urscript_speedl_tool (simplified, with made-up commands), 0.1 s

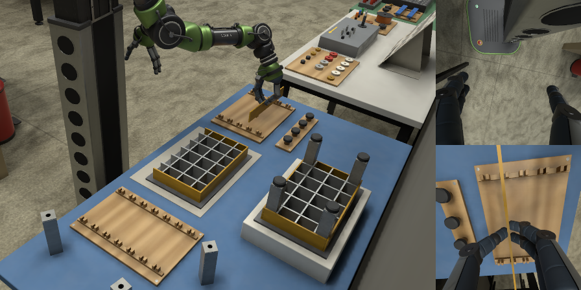R 241 729 1268, 0 100 0, -83 0 55, 0, tips 0 -7 144, 12 7 146, -12 8 147. L -238 745 1514, -10 99 4, -90 -10 41, 126, tips 0 75 145, 12 -74 147, -12 -74 147. Base. Camera 822, 6 60 80, 100 -9 0

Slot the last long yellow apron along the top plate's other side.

right: speedl(in_tool([0.211, 0.059, -0.021, -0.07, -0.01, -0.09]), a=5)
right: rq_move(255)
right: set_thumb([0.000, 0.000, 0.000])
right: set_index([0.000, 0.000, 0.000])
right: set_middle([0.000, 0.000, 0.000])
left: speedl(in_tool([0.000, 0.000, 0.000, 0.00, 0.00, 0.00]), a=5)
left: rq_move(0)
left: set_thumb([0.000, 0.000, 0.000])
left: set_index([0.000, 0.000, 0.000])
left: set_middle([0.000, 0.000, 0.000])
set_base([0.000, 0.000, 0.00])
